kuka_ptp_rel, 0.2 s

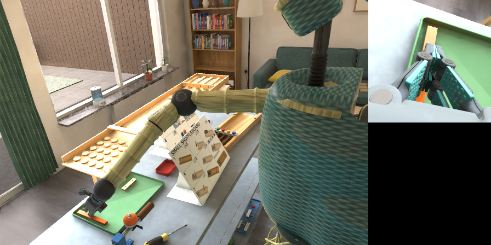R joints 91 -17 51 63 63 52 98, 862 342 47, 64 4 -77, 6 -100 1, 0. Torso joints 772. Base. Camera -88 845 928, 53 -72 -44, -82 -56 -8

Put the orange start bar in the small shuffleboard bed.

PTP_REL {A1 0.33, A2 0.61, A3 -0.13, A4 1.03, A5 -0.36, A6 -0.06, A7 0.54}
